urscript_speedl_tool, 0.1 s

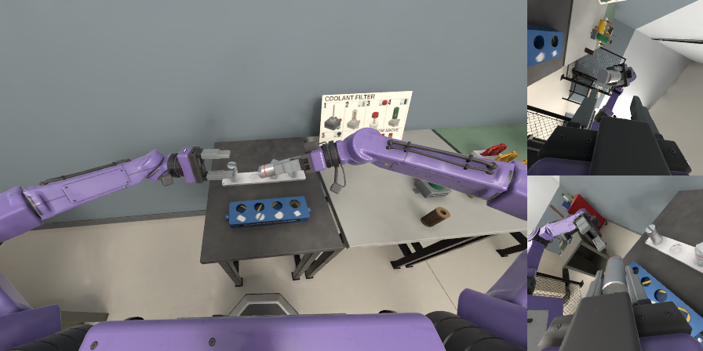R 49 374 338, -89 44 9, 33 52 79, 37. L -105 369 343, 100 0 2, -1 -97 23, 60. Camera 638, 0 77 63, 100 0 0

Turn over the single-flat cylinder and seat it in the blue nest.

speedl(in_tool([-0.056, 0.041, -0.025, -0.46, -0.41, 0.18]), a=5) # right
rq_move(181) # right
speedl(in_tool([-0.005, 0.002, 0.001, -0.01, 0.00, 0.69]), a=5) # left
rq_move(94) # left
